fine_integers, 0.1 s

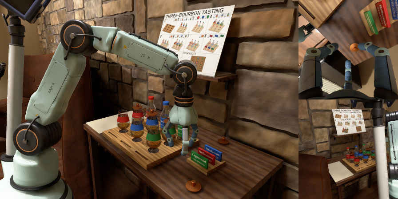R 329 -352 130, 0 0 -100, 37 -93 0, 58, tips 0 -37 147, 32 18 147, -32 19 146. Base. Camera -148 -772 486, 60 75 -29, 78 -63 -1
32886,-35210,12958,-30828,-5934,11,5775,0,-3678,14683,3212,1799,14659,-3200,1863,14635,0,0,0

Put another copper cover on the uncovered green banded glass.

32610,-38902,9794,-30781,-6181,26,5749,0,-3670,14684,3204,1785,14654,-3211,1857,14630,-2,-2,0
